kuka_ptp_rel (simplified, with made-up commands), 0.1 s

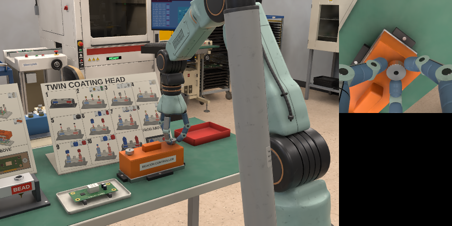R joints 18 16 103 3 52 168, 434 -141 956, -1 0 -100, -99 12 1, 27, tips 0 -21 147, 19 11 147, -19 11 147. Torso joints 227. Base. Camera -362 715 1394, 66 -70 -29, -73 -69 0

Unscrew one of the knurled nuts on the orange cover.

PTP_REL {A1 0.11, A2 -0.01, A3 0.13, A4 0.31, A5 -0.23, A6 -1.46}
GRIP(19.5)
SET_thumb({thumb_x 0.0, thumb_y 0.6, thumb_z -1.0})
SET_index({index_x -1.3, index_y -0.7, index_z -1.4})
SET_middle({middle_x 0.9, middle_y -0.5, middle_z -0.9})
